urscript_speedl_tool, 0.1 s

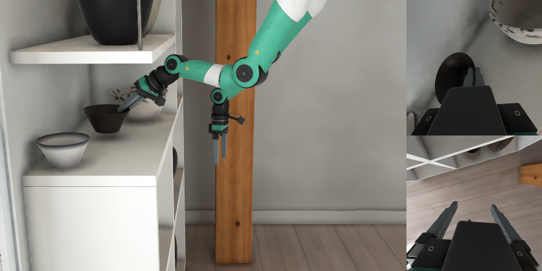R 62 555 1816, 0 100 0, 35 0 94, 80. L -262 315 1571, -75 61 26, 60 47 65, 4. Base. Camera 1312, 0 25 97, 100 0 0

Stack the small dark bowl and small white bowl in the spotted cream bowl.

speedl(in_tool([0.000, 0.000, 0.000, 0.00, 0.00, 0.00]), a=5) # right
rq_move(0) # right
speedl(in_tool([0.186, 0.101, -0.110, 0.01, 0.29, 0.01]), a=5) # left
rq_move(255) # left
set_base([0.000, 0.000, 0.00])
